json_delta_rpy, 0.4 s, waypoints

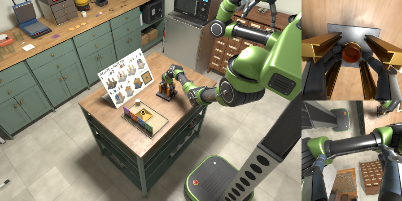R 275 -203 1552, 0 0 -100, 100 0 0, 126, tips 0 -75 146, 12 74 147, -12 74 147. L 676 -1 910, -3 0 -100, 98 21 -3, 49, tips 0 34 146, 12 -33 147, -12 -33 147. Base. Camera -106 806 2025, 52 -42 -74, -66 -75 -3

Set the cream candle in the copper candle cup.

{"right": {"position": {"x": 0.3, "y": -0.1, "z": 0.0}, "rotation": {"roll": -0.1, "pitch": -0.1, "yaw": 0.0}}, "left": {"position": {"x": -0.1, "y": 0.1, "z": 43.7}, "rotation": {"roll": -0.2, "pitch": -0.2, "yaw": 0.1}, "thumb": {"thumb_x": 0.0, "thumb_y": 0.3, "thumb_z": 0.0}, "index": {"index_x": 0.0, "index_y": 0.1, "index_z": 0.1}, "middle": {"middle_x": 0.0, "middle_y": -0.7, "middle_z": 0.0}}, "base": {"forward": 0.1, "left": -0.6, "turn_left": 0.0}}
